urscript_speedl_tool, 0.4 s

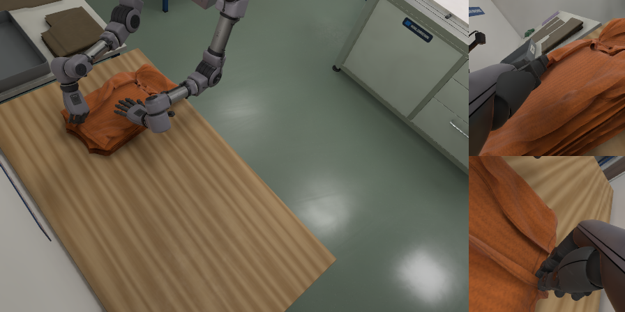R -435 1261 919, -26 96 -6, 68 14 -72, 0, tips 13 46 125, 21 55 127, 5 50 126, -11 47 122, -28 49 110. L -200 1262 938, -17 97 19, 72 26 -64, 30, tips 56 -104 74, 30 -143 97, 5 -153 102, -20 -145 98, -44 -122 85. Base. Camera 1362, 14 84 53, 99 -16 0

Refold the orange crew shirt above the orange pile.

speedl(in_tool([-0.014, 0.007, 0.017, 0.00, -0.11, 0.02]), a=5) # right
rq_move(255) # right
set_thumb([0.000, 0.000, 0.000]) # right
set_index([0.000, 0.000, 0.000]) # right
set_middle([0.000, 0.000, 0.000]) # right
set_ring([0.000, 0.000, 0.000]) # right
set_little([0.000, 0.000, 0.000]) # right
speedl(in_tool([0.000, 0.000, 0.000, 0.00, 0.00, 0.00]), a=5) # left
rq_move(176) # left
set_thumb([0.000, 0.000, 0.000]) # left
set_index([0.000, 0.000, 0.000]) # left
set_middle([0.000, 0.000, 0.000]) # left
set_ring([0.000, 0.000, 0.000]) # left
set_little([0.000, 0.000, 0.000]) # left
set_base([0.000, 0.000, 0.000])
